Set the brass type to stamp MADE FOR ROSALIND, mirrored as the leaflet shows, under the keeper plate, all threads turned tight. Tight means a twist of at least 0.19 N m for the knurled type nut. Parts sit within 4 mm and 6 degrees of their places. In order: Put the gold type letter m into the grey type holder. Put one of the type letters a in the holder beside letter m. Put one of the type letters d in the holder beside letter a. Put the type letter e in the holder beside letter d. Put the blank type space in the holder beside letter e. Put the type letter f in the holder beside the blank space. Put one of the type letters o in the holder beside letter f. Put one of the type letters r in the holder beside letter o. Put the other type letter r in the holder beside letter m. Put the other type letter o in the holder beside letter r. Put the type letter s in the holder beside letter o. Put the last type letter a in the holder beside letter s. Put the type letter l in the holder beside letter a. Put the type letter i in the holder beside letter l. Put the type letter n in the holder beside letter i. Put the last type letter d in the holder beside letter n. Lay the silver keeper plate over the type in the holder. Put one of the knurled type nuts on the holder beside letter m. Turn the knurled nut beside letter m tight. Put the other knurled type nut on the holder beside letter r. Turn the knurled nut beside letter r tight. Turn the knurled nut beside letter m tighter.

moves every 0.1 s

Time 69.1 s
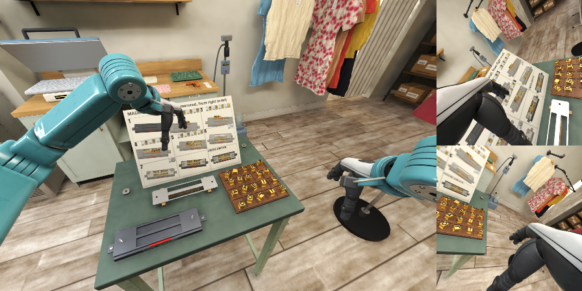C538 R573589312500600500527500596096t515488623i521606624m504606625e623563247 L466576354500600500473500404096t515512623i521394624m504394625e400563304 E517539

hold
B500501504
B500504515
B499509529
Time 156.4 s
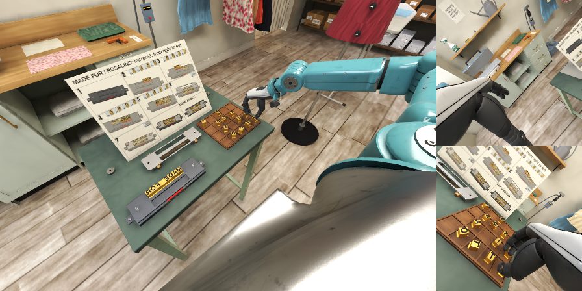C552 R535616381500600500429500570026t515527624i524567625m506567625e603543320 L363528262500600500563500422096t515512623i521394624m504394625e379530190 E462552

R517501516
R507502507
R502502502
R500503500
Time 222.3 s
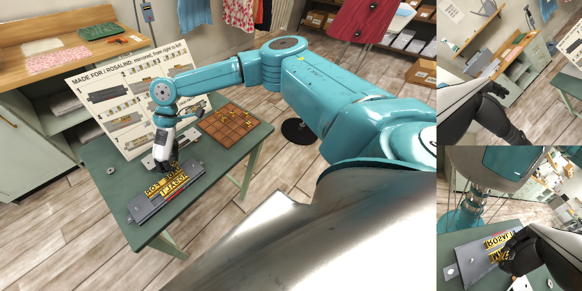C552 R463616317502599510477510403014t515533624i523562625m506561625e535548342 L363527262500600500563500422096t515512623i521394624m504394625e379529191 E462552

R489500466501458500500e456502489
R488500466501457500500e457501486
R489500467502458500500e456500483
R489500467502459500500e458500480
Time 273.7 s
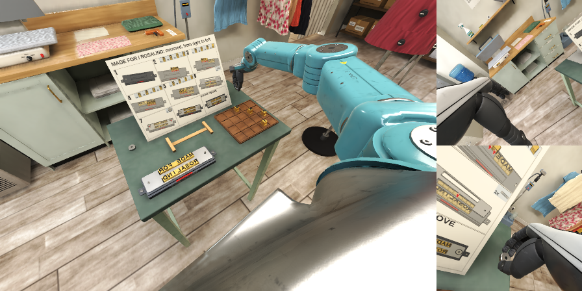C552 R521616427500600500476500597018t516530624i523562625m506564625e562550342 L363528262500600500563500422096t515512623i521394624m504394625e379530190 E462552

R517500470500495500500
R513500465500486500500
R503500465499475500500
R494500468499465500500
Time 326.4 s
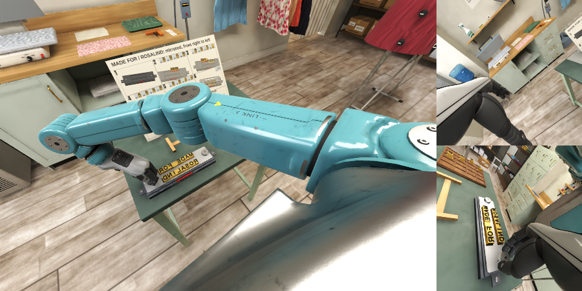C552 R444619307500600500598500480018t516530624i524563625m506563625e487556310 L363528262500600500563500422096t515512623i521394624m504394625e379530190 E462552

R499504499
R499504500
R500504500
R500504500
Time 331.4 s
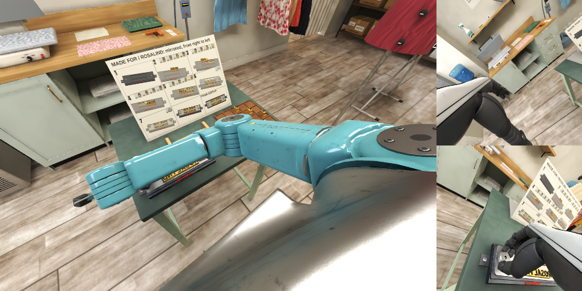C552 R444622307499600500485500599018t516530624i524562626m506562625e510581319 L363528262500600500563500422096t515512623i521394624m504394625e379530191 E462552

R500501500500491499500t500503500i500499500m500499500
R500501500500472500500t500499500i500501500m500501500
R500501500500453500500t500499500i500501500m500502500
R500500500500444499500t500498500i500502500m500502500e540478532
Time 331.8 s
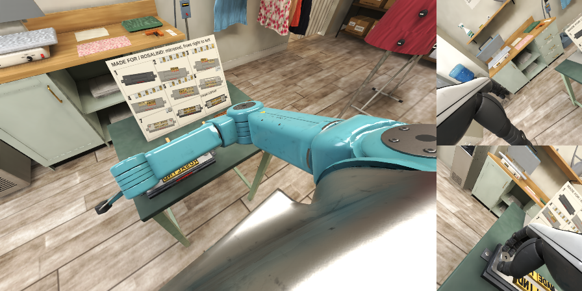C552 R444623306500600501439500579022t516528625i524564626m506564625e518577327 L363528262500600500562500422096t515512623i521394624m504394625e379530190 E462552

R500500500500442499500t499498500i500502500m500502500
R501500500499442500500t499494500i500507500m500506500
R501499500499443500500i500507500m500507500e529471519
R500499501499450500500t500497500m500505500e514465516
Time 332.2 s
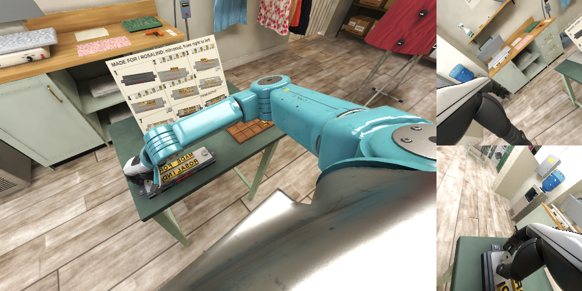C552 R444623306501600501400501507033t515522625i524570626m506571626e532566337 L363528262500600500562500422096t515512623i521394624m504394625e379530190 E462552

R499499501499458501500
R499499501499461500500
R499499502499463500500
R499499501499464500500
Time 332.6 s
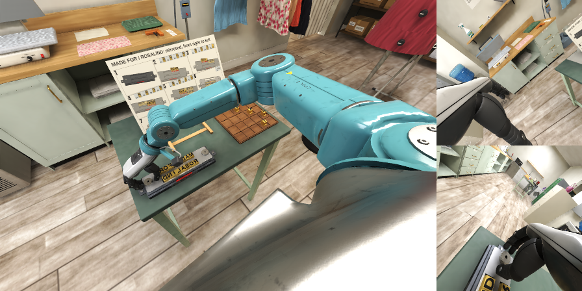C552 R444622307500600501412501452035t515522625i524572626m506572626e531556340 L363528262500600500563500422096t515512623i521394624m504394625e379530191 E462552

R499499500499464500500
R499500500500458500500e481523489
R499500500500452500500
R500501499499447500500
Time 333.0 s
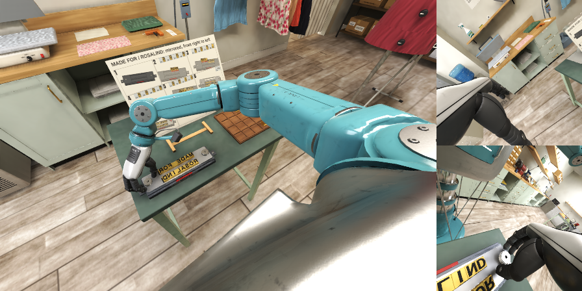C552 R444622307500600500460500408035t515522625i524572626m506572626e523562336 L363528262500600500563500422096t515512623i521394624m504394625e379530190 E462552

R500499499500444500500
R500500499501442500500
R500500500501442499500
R500500501501442499500e448487461
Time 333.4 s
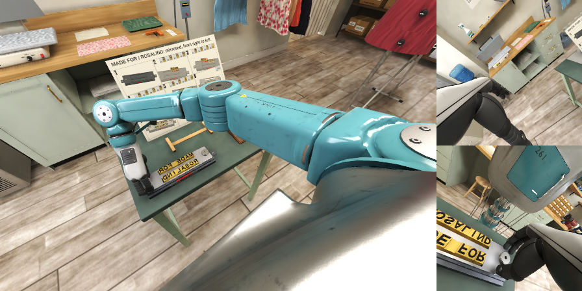C552 R444622306499600499543499410035t515522625i524572626m506572626e501562323 L363528262500600500563500422096t515512623i521394624m504394625e379530191 E462552

R500499500502442500500t500503500i500498500m500499500
R500499501502442500500t500508500i500493500m500495500
R500500501502442499500m500495500
R499499501502457499500t500506500i500493500m500494500
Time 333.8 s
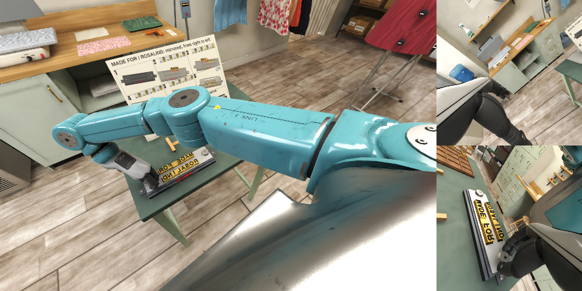C552 R444622306500600498596500471024t516528625i524565626m506567626e487558309 L363528262500600500563500422096t515512623i521394624m504394625e379530191 E462552

R500499501502480500500t500500499i500493500m500494500
Ri500495499m500494499
R500500501501499500500i499499499m500494499
Rm500497500e498496498
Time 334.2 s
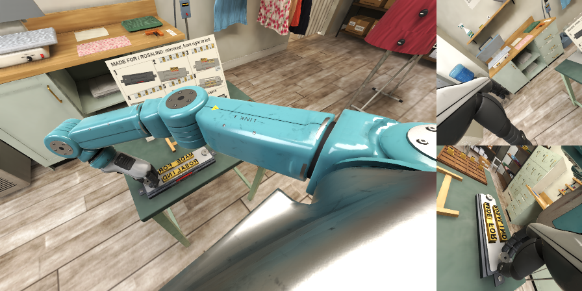C552 R444622306500600499598500481021t515527624i524563626m506561625e486557308 L363528262500600500563500422096t515512623i521394624m504394625e379530191 E462552

Rt500506499i499495499m500498499
Rt500510498i499492499m500496498
Rt501514497i499490498m500494497
R499500500500509500500
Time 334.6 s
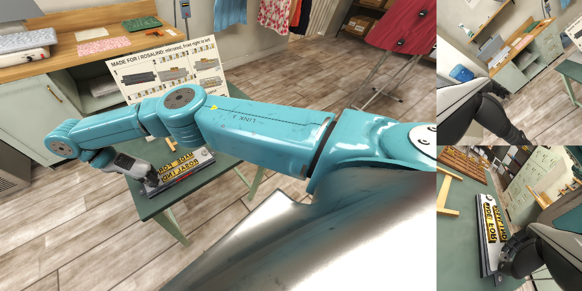C552 R444622306500600500598500479017t515529624i525561626m507562625e486556308 L363528262500600500563500422096t515512623i521394624m504394625e379530191 E462552

R499500500500523500500t501512497
R500501501500536500500
R500501501500543500500i498491497
R500500500500546500500e523505526
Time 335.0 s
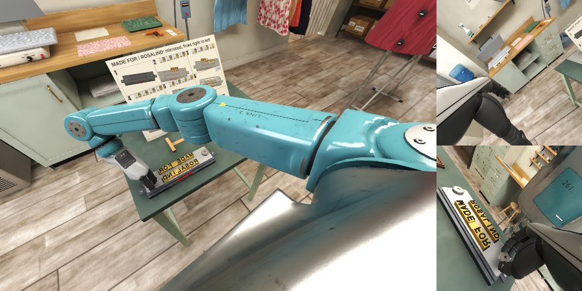C552 R444622307500600500573500431017t514529624i525561626m507562625e489559312 L363528262500600500563500422096t515512623i521394624m504394625e379530191 E462552

R500500500500546500500
R500501501500547500500
R500500501500547500500e541507532
R500500501500547501500t503512496
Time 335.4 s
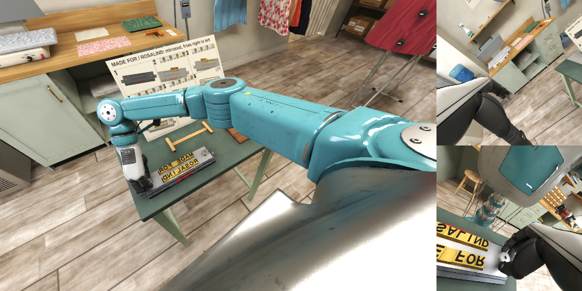C552 R444622307501600501512501401017t514529624i525561626m507562625e503561326 L363528262500600500562500422096t515512623i521394624m504394625e379530191 E462552

R500501501499547501500
R500500501499547501500e545503522
R500500501500547500500
R501500501500546500500
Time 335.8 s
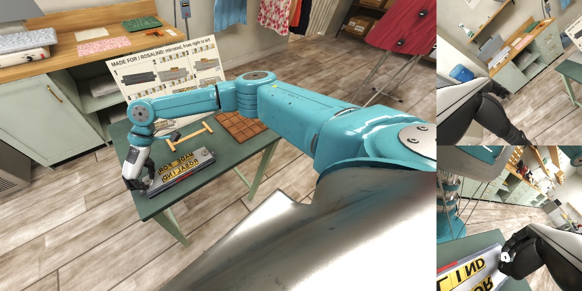C552 R444622307501600501445501416017t515529624i525561626m507562625e522563335 L363528262500600500562500422096t515512623i521394624m504394625e379530191 E462552

R501501501500544501500
R501501501500542501500
R501500500500540500500
R501501500500540500500t503512497
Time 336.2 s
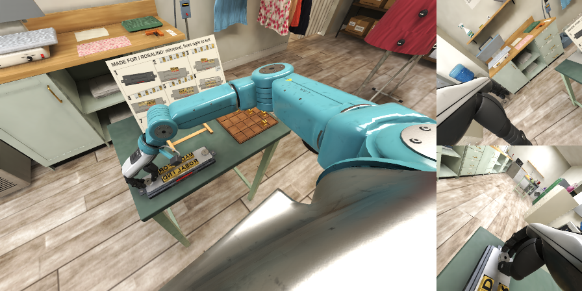C552 R444622307501600500407501464017t515529624i525561626m507562625e532560339 L363528262500600500563500422096t515512623i521394624m504394625e379530191 E462552

R501501500500541501500
R501501500500543501500
R501500500500546500500
R501500500500547500500
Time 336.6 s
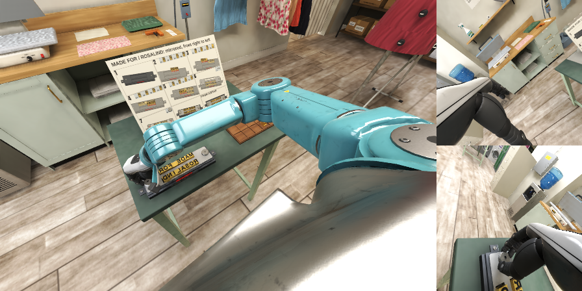C552 R444622307501600499404501528017t515529624i525561626m507562625e532567337 L363528262500600500563500422096t515512623i521394624m504394625e379530190 E462552

R500500499501547500500
R500500499501547500500
R500500499501547500500e466519477
R500500499501547500500
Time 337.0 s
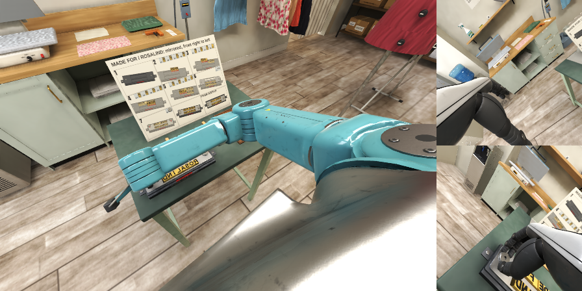C552 R444622307500600499444501583017t515529624i525561626m507561625e521577329 L363528262500600500563500422096t515512623i521394624m504394625e379530191 E462552

R500500499501543500500
R500500499501536499500e472507479
R500500499501522499500t504513497i498491497m499495498
hold
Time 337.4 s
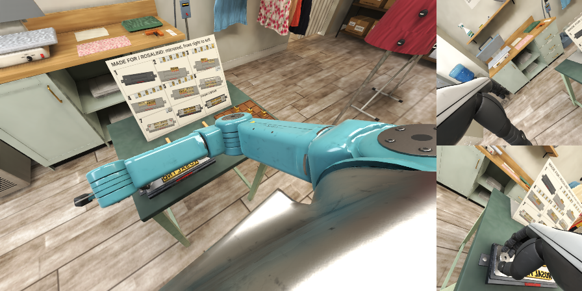C552 R444622307500600500484500599017t515529624i525560626m506561625e511581320 L363528262500600500563500422096t515512623i521394624m504394625e379530191 E462552

R500500499500502500500
hold
Rt503509498i498493498m500497499
R500500499500497500500t501503499i499497499m500499499
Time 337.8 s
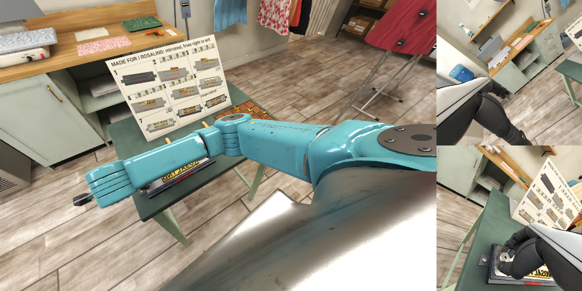C552 R444622307500600500485500599018t516529624i524561626m506562625e510581319 L363528262500600500563500422096t515512623i521394624m504394625e379530190 E462552

R500500499500492500500t500499500i500501500m500501500
R500500500500474500500t500499500m500501500e517489518
R499500500500454500500t500498500i500501500m500502500
R500500500500445500500t500497500i500502500m500502500
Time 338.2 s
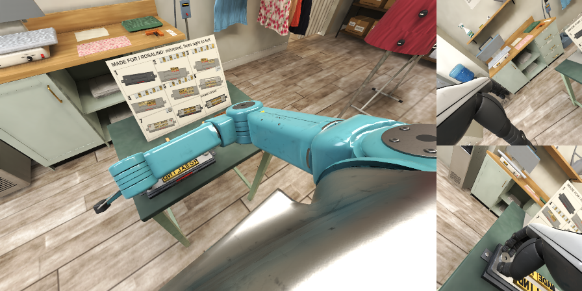C552 R444622307500600500441500580022t516526624i525563626m506564625e517577327 L363528262500600500563500422096t515512623i521394624m504394625e379530191 E462552

R501500500500443500500t500495500i500506500m500506500e541476529
R501500500500442500500t500495500i500509499m500507500
R500499500499443500500t499497500
R500499501499449500500t499499500i499504500e516468515
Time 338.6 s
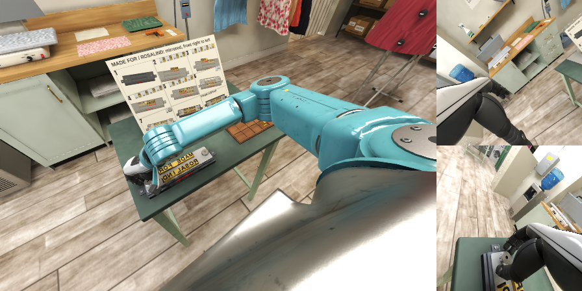C552 R444623306501600501400501509034t515522624i525571625m506571625e532567337 L363528262500600500562500422096t515512623i521394624m504394625e379530190 E462552

R500499501499457501500m501501500
R500499502499461500500
R499500502499463500500i500499500
R498500502499464500500
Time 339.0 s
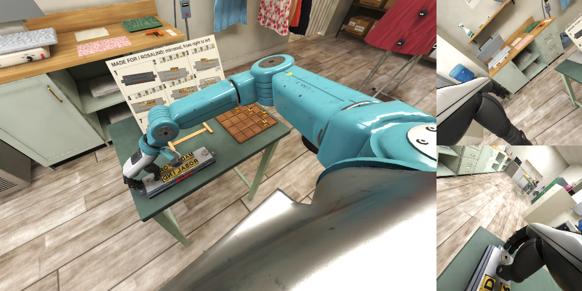C552 R444623307501600500412501453035t515522624i524572626m507571625e531556340 L363528262500600500563500422096t515512623i521394624m504394625e379530190 E462552

R499500501500464500500
R500499500500459500500e482521490
R500500499499452500500
R500501499499447500500
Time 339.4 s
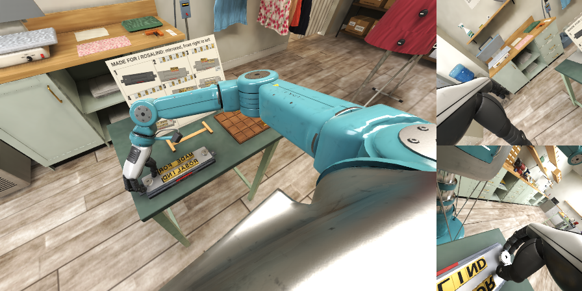C552 R444622307500600500458500409035t515522624i524571626m507571625e523562336 L363528262500600500563500422096t515512623i521394624m504394625e379530190 E462552

R499500500500444500500
R500500499501443500500
R500499499501442500500
R500500500501442499500e448487461
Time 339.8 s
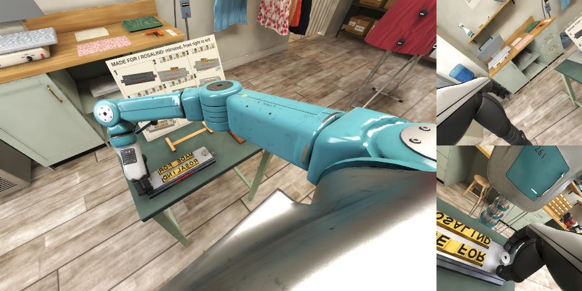C552 R444622306499600499541499409035t515522624i524571626m507571625e501562324 L363528262500600500563500422096t515512623i521394624m504394625e379530191 E462552

R500500500502442499500
R500499501502442500500t500505500i500494500m500495500
R500499501502442500500
R500499502502455499500i500494500m500495500
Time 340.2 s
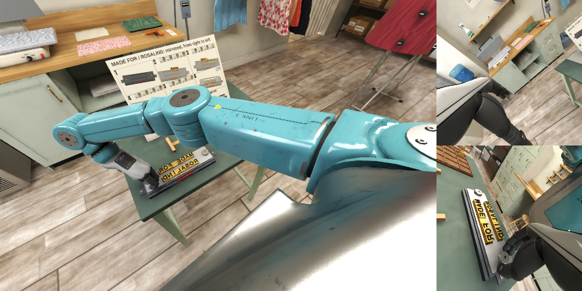C552 R444622306499600499595500470026t515526624i524566626m507567625e487558310 L363528262500600500563500422096t515512623i521394624m504394625e379530191 E462552

R500500502502478499500t500504500i500494500m500495500
Ri500494500m500495500
R500500501501499500500t500504500m500495500
Rt500501500m500499500
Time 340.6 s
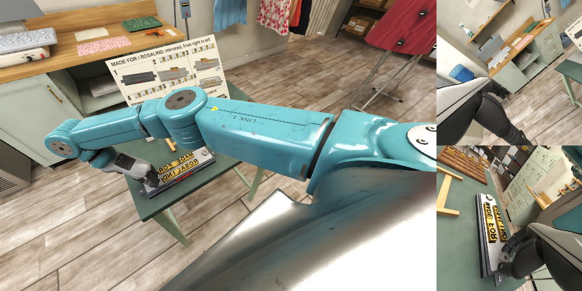C552 R444622307500600500598500481020t515528625i524562626m507563626e486557308 L363528262500600500563500422096t515512623i521394624m504394625e379530191 E462552

Rt501506498i499495498m499498498
R499500500500508500500t501511497i499493497m499495497e501497500
R500500500500522500500t501513496i498492497m500494497
R500500500500534500500
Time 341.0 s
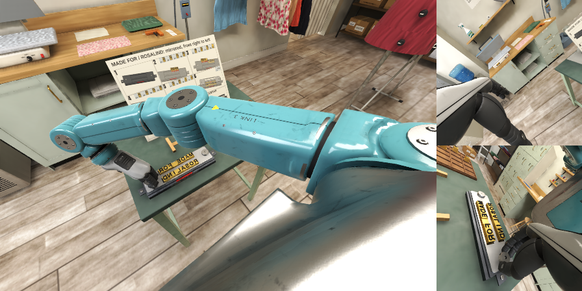C552 R444622307500600500592500460018t514529624i524562626m506562625e486557308 L363528262500600500563500422096t515512623i521394624m504394625e379530191 E462552

R500500500500542500500t502512497i498492498
R500500500500545500500
R500500500500546500500e529505530
R500500500500547500500
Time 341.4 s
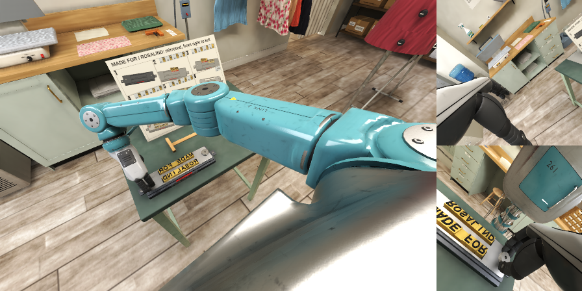C552 R444622307500600501546500411018t514529624i524562626m507562625e495560318 L363528262500600500563500422096t515512623i521394624m504394625e379530190 E462552

R500500501500547500500
R500500501500546501500e544507529
R500500500500546501500
R500500500499547501500e544502523
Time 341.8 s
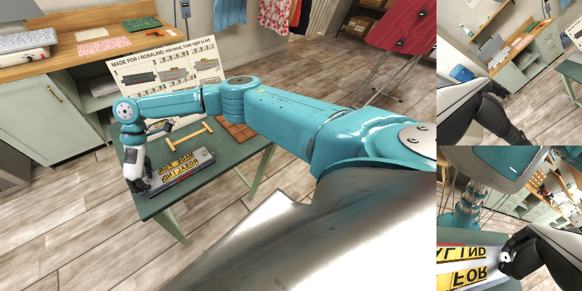C552 R444623307500600501479501402018t514529624i524562626m507562624e513563331 L363528262500600500562500422096t515512623i521394624m504394625e379530190 E462552

R500500501499547501500
R500500501500546500500
R500500501500544500500
R500500501500542500500
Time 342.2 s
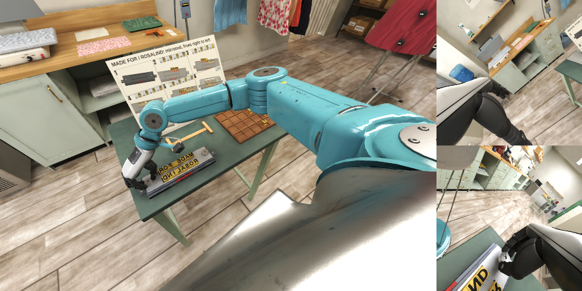C552 R444622307501600500422501437018t514529624i524562626m507562624e528562338 L363528262500600500562500422096t515512623i521394624m504394625e379530191 E462552

R501501500500540500500
R501501500500539501500e513505501
R501500500500540500500t504512497m499495499
R501500500500543500500
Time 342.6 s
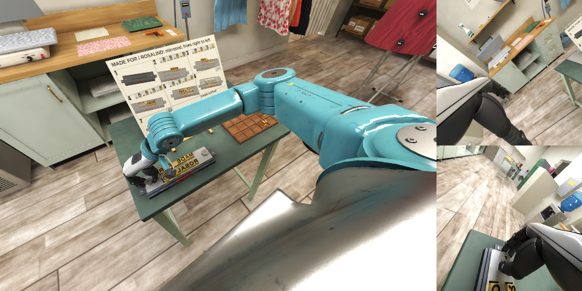C552 R444623307501600500400501492018t514530624i524562626m506563625e534563339 L363528262500600500563500422096t515512623i521394624m504394625e379530190 E462552

R500501500500546500500
R500500500501547500500
R500500500501547500500
R500500500501547500500e470520481
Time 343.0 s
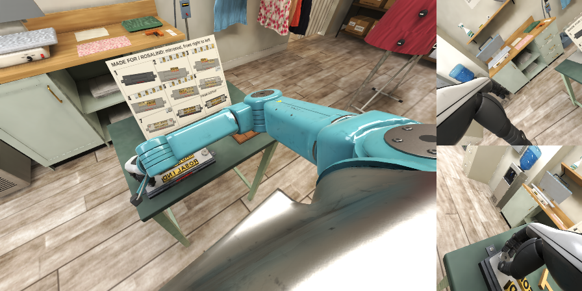C552 R444623307500600499418500557018t515529624i524562626m506562625e529573333 L363528262500600500563500422096t515512623i521394624m504394625e379530190 E462552

R500500500501547499500
R500500500501547499500
R500500500500544499500e467514474
R500500499500538499500e470507478
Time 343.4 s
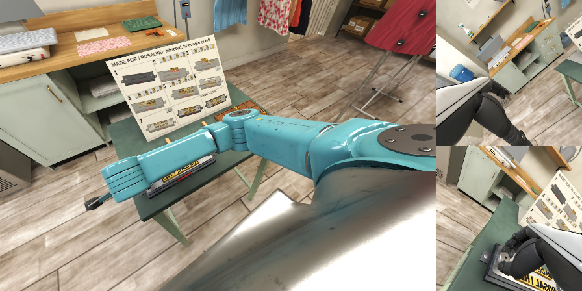C552 R444623307499600499471501596018t515529624i524561626m506561625e515580323 L363528262500600500563500422096t515512623i521394624m504394625e379530191 E462552

R500500499501524499500
R500500499501510499500
hold
Rt502512497i499492497
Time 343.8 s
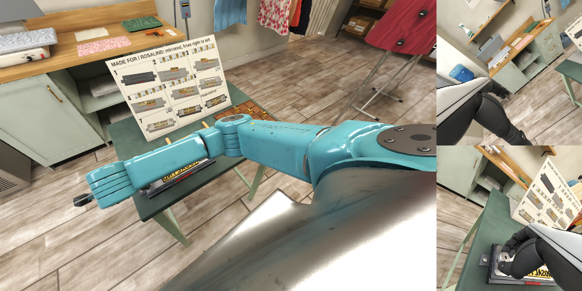C552 R444622307500600500485500599017t515529624i524561626m506562625e510581319 L363528262500600500563500422096t515512623i521394624m504394625e379530190 E462552

hold
hold
R500500500500497500500t501507498i499495499m500497499
R500500500500490500500t500501500i500499500m500499500
R500500500500472500500t500499500i500501500m500501500e518488520
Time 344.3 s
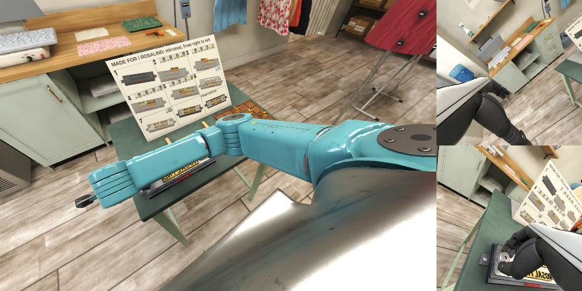C552 R444622307500600500479500598019t515528624i524562626m506562625e511581320 L363528262500600500563500422096t515512623i521394624m504394625e379530191 E462552

R500500500500453500500t500499500i500501500m500502500
R500500500500444500500t500498500i500502500m500502500
R500500500499443499500t500498500i500503500m500503500e540477528
R501500500499442499500t500493500i499509500m500508500
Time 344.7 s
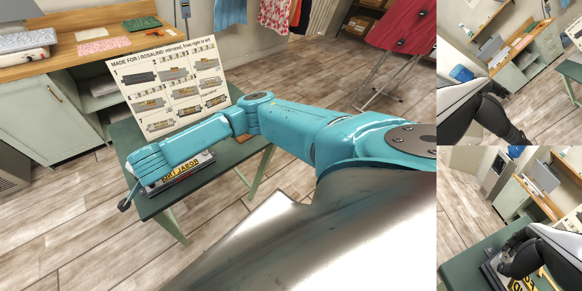C552 R444623306501600500417500556024t515526624i524564626m506564625e526572333 L363528262500600500562500422096t515512623i521394624m504394625e379530190 E462552

R501500500499443500500t500495500e528471519
R500500500499450501500t500498500i500505499e514467514
R500499501499458501500
R500499501499462500500m501500500
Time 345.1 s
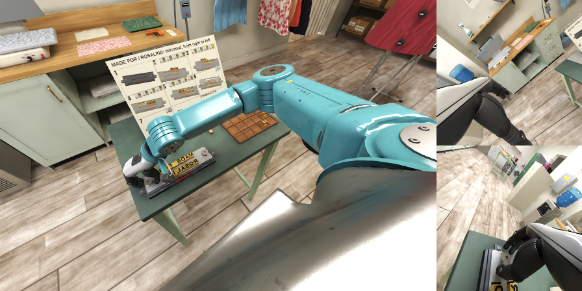C552 R444623306500600501401501484035t515522624i524572625m506571625e533560339 L363528262500600500563500422096t515512623i521394624m504394625e379530190 E462552

R499500502499463500500
R498500502499464500500
R499500501500464500500e486510495
R500500500500459500500e481523489
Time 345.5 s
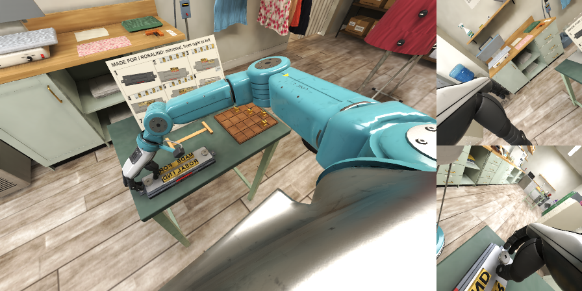C552 R444623307500600501424501435034t515522624i524572625m507571625e528558339 L363528262500600500563500422096t515512623i521394624m504394625e379530190 E462552

R500500499499452500500
R500500499499446500500
R500500499500443500500
R500500499501442500500
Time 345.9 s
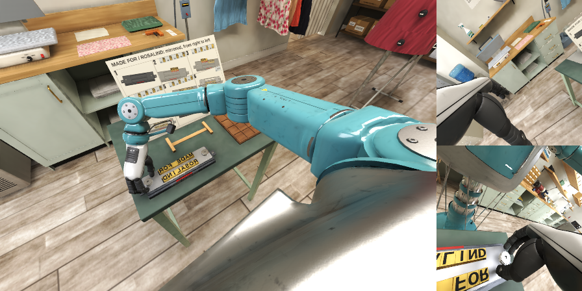C552 R444623307500600499491499400034t515522624i524572625m507571625e512563330 L363528262500600500563500422096t515512623i521394624m504394625e379530190 E462552

R500500500501442500500
R500500500502442499500e449487462
R500500500502442499500t500501500m500499500
R499499501502442500500t500505500i500496500m500495500
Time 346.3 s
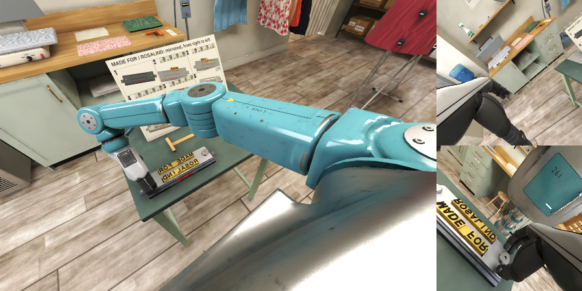C552 R444623306499600499570500428034t515522624i524572625m507571625e492559315 L363528262500600500563500422096t515512623i521394624m504394625e379530191 E462552

R500499501502443500500
R500500501502457499500t500505500i500496500m500495500
R500500501502480499500t500504500i500496500m500495500
Rt500504500i500496500m500495500
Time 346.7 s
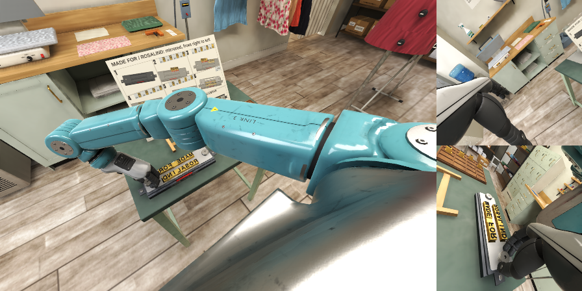C552 R444622306500600499598500480023t515528624i524567625m507565625e486557308 L363528262500600500563500422096t515512623i521394624m504394625e379530191 E462552

Rt500499500i500496500m500495500
Ri500496501m500499500
R500500501500509500500i500496500e500498501
R500500501500523500500t500502500i499499500m500498499
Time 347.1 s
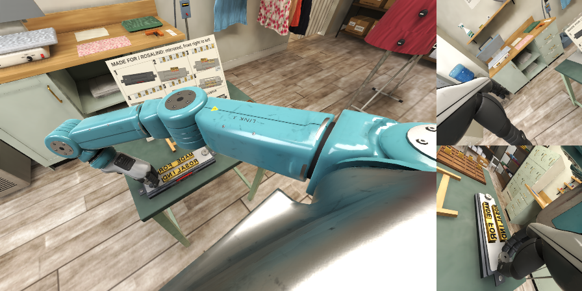C552 R444622307500600500597500475021t515527625i524563626m507563626e486557308 L363528262500600500563500422096t515512623i521394624m504394625e379530191 E462552

R500501501500535500500t500507499i499498499m499496499
R500501500500542500500t501512497i499496498m499493497
R499500500500546500500t502514496i499493498m499492497e523504525
R500500500500547500500i499494498m500492497
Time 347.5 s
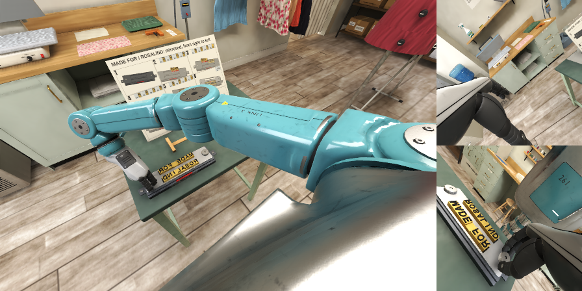C552 R444622307500600500566500425018t515529624i524562625m506562625e492559315 L363528262500600500563500422096t515512623i521394624m504394625e379530190 E462552

R500500500500546500500i499493498
R500500500500546501500t501512497m500492497
R500500501500547501500e544506530
R500500501499547501500
